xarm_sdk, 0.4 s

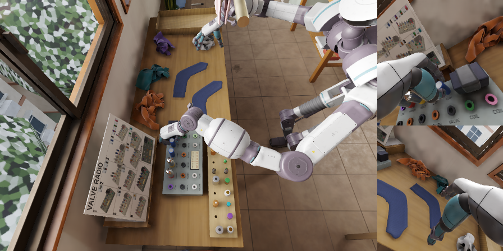R 707 -295 1052, 0 0 -100, 100 0 0, 119, tips 21 -14 152, 30 130 154, 6 130 155. L 955 250 909, 2 1 -100, -100 -6 -2, 18, tips 22 -38 153, 34 -76 154, 9 -76 154. Base. Camera 817 735 1867, 4 -51 -86, -100 4 -7
right.set_servo_cartesian([706.9, -295.1, 1052.2, 180.0, 0.0, 90.0])
right.set_gripper_position(850)
right.move_thumb(21.3, -13.5, 151.9)
right.move_index(30.0, 129.6, 153.6)
right.move_middle(5.7, 130.2, 154.5)
left.set_servo_cartesian([955.0, 249.8, 908.8, -179.0, 0.2, -86.3])
left.set_gripper_position(128)
left.move_thumb(21.6, -37.7, 152.9)
left.move_index(33.7, -75.7, 154.3)
left.move_middle(8.7, -76.4, 154.0)
base.move(0.0, 0.0, 0.0)

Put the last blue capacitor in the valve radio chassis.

right.set_servo_cartesian([708.0, -294.8, 1051.6, 180.0, 0.0, 90.0])
left.set_servo_cartesian([955.5, 249.6, 898.3, -179.3, 0.3, -86.3])
left.set_gripper_position(12)
left.move_thumb(24.7, -68.6, 141.7)
left.move_index(31.6, -61.1, 149.1)
left.move_middle(7.8, -62.8, 147.7)
base.move(0.0, 0.1, 0.0)
